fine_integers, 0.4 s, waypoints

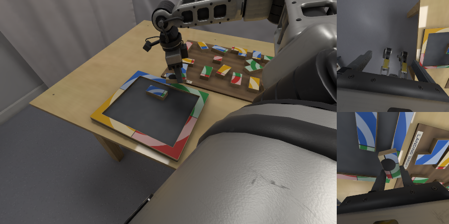R 382 -412 836, -17 -19 -97, 70 -72 1, 38. L 388 111 1068, 0 0 -100, 0 -100 0, 110. Base. Head -46 52. Camera 93 -54 1190, 43 -45 -78, -72 -70 0
38170,-41230,83626,27938,11294,-3520,3784,38802,11147,106845,-31416,-15,-5,11000,0,0,0,-7985,8999

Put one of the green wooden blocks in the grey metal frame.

36161,-31574,82196,30186,5551,-3836,39,38803,11158,106811,-31422,-20,-2,11000,-5,2,0,-7962,8995
